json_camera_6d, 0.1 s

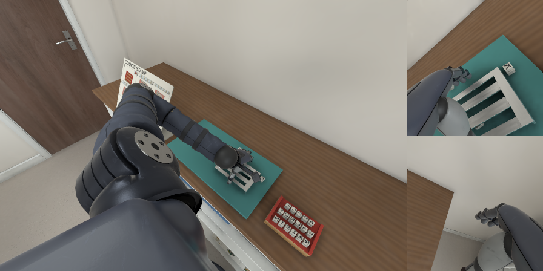R 475 140 116, 0 68 73, 86 -38 35, 96, tips 15 -12 123, 21 106 124, 4 106 125, -13 107 122, -28 104 102. L 149 146 700, 1 67 74, -68 55 -49, 96, tips 15 24 116, 21 -118 117, 4 -118 118, -12 -119 114, -28 -115 94. Base. Head 59 47. Camera 651, 0 -68 -73
{"right": {"position": [0.475, 0.140, 0.116], "rotation": [-0.518, -0.627, 0.582, 0.855, -0.379, 0.353], "gripper": 0.096, "thumb": [0.015, -0.012, 0.123], "index": [0.021, 0.106, 0.124], "middle": [0.004, 0.106, 0.125], "ring": [-0.013, 0.107, 0.122], "little": [-0.028, 0.104, 0.102]}, "left": {"position": [0.149, 0.146, 0.700], "rotation": [0.734, 0.496, -0.464, -0.679, 0.548, -0.489], "gripper": 0.096, "thumb": [0.015, 0.024, 0.116], "index": [0.021, -0.118, 0.117], "middle": [0.004, -0.118, 0.118], "ring": [-0.012, -0.119, 0.114], "little": [-0.028, -0.115, 0.094]}, "base": [0.000, 0.000, 0.000], "head": [1.025, 0.823]}

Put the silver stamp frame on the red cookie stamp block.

{"right": {"position": [0.476, 0.140, 0.117], "rotation": [-0.518, -0.627, 0.582, 0.855, -0.380, 0.352], "gripper": 0.096, "thumb": [0.015, -0.012, 0.123], "index": [0.021, 0.106, 0.124], "middle": [0.004, 0.106, 0.125], "ring": [-0.013, 0.107, 0.122], "little": [-0.028, 0.104, 0.102]}, "left": {"position": [0.149, 0.152, 0.707], "rotation": [0.734, 0.496, -0.463, -0.679, 0.547, -0.490], "gripper": 0.096, "thumb": [0.015, 0.024, 0.117], "index": [0.022, -0.118, 0.117], "middle": [0.004, -0.118, 0.118], "ring": [-0.013, -0.120, 0.114], "little": [-0.028, -0.116, 0.094]}, "base": [0.000, 0.000, 0.000], "head": [1.024, 0.823]}
